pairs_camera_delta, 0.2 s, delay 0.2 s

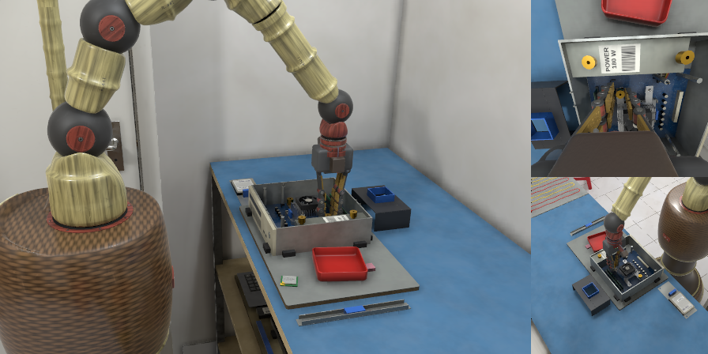R 160 90 1410, -1 92 38, -97 8 -23, 21. Camera 686, 1 -92 -39

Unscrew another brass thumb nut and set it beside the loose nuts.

position x=-8 y=+0 z=+0 rotation rx=+0.3 ry=+0.1 rz=-0.4 grip=-1
